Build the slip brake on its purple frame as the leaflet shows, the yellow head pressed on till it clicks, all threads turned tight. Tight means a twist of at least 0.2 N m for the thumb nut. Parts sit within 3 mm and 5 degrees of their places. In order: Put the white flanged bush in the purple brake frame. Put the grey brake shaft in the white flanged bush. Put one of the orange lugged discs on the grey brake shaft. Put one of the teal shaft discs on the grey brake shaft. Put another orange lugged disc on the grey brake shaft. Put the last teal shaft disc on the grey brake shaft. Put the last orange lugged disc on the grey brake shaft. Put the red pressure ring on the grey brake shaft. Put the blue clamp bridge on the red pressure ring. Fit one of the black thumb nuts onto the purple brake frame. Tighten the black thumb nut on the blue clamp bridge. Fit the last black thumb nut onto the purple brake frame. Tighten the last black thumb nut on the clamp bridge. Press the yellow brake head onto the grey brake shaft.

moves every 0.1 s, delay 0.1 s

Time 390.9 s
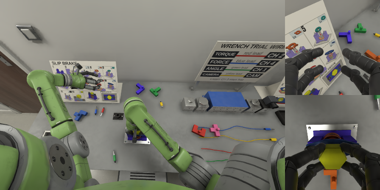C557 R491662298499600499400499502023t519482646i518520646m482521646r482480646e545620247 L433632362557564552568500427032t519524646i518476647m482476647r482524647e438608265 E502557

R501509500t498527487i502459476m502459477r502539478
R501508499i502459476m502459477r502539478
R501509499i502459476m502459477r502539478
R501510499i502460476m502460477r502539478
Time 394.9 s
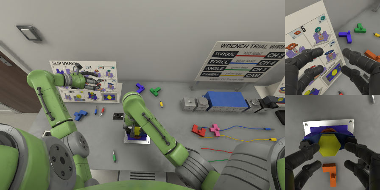C557 R488659304498600497400498509044t519470647i518530646m482530646r482470647e542618251 L433632362557564552568500427032t519524646i518476647m482476647r482524647e438608266 E502557

R496491557492518502500t500484500i500516500m500516500r500484500e475484547
R508494560492522503500t500483500i500517500m500518500r500482500e484487550
R520496556491525504500t500488500i500513500
R531498547491526505500
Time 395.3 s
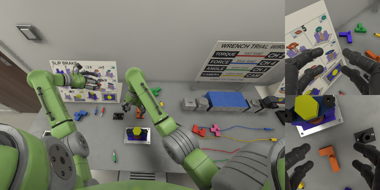C557 R488656328493598484407500538082t519451647i518548647m482548647r482452647e532610270 L433632362557564552568500427032t519524646i518476647m482476647r482524647e439608265 E502557

R539500535492526506500
R542501523492527507500
R541502513492527508500
R539503505493527509500
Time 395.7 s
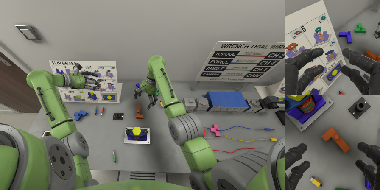C557 R504656342476594476430500571090t519447647i518553647m482552646r482448647e537605282 L433632361557564552568500427032t519524646i518476647m482476647r482524647e438608265 E502557

R535504502494527509500
R531505503494526510500
R528505508495526511500
R526505516496527511500e517511497 Le500499501
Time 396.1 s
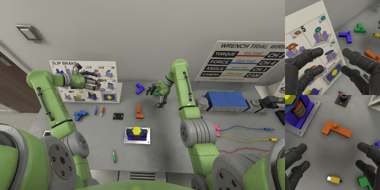C557 R517658344453587481463500593090t519447647i518553647m482553646r482448647e547606279 L433632361557564552568500427032t519524646i518476647m482476647r482524647e438608265 E502557

R524504523497527511500
R523505528499526511500
R522505531501526511500
R522505532502527512500
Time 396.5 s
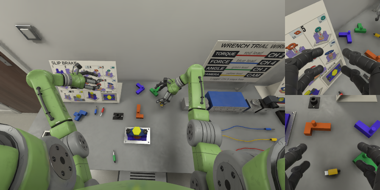C557 R527659355436577501502501600090t519447647i518553647m482553646r482448647e554610279 L433632361557564552568500427032t519524646i518476647m482476647r482524647e438607265 E502557

R521504530503526511500
R519503527503523509500
R515503521503518507500
R510502515503513505500
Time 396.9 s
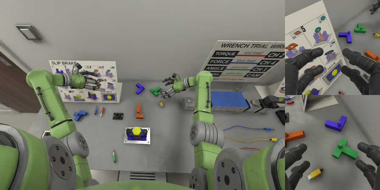C557 R535661369429566527537502593090t519447647i518553647m482553646r482448647e558614278 L433631361557564552568500427032t519524646i518476647m482476647r482524647e438607265 E502557

R506501509503509503500
hold
hold
hold
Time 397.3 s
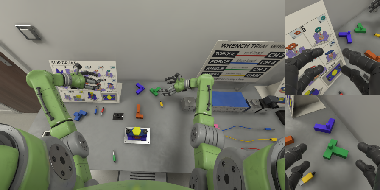C557 R538661373430562536546501589090t519447647i518553647m482553646r482448647e559616277 L433632361557564552568500427032t519524646i518476647m482476647r482524647e438607265 E502557

hold
hold
hold
hold
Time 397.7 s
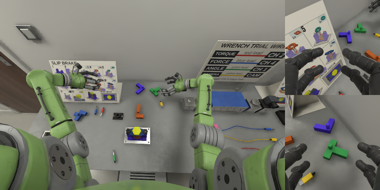C557 R538661373430562536546501589090t519447647i518553647m482553646r482448647e559616276 L433632361557564552568500427032t519524646i518476647m482476647r482524647e438607265 E502557

hold
hold
hold
hold
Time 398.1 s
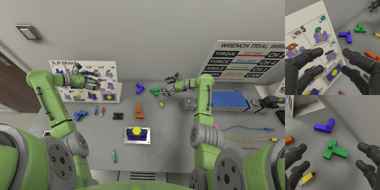C557 R538661373430562536546501589090t519447647i518553647m482553646r482448647e559616276 L433631361557564552568500427032t519524646i518476647m482476647r482524647e438607265 E502557

done
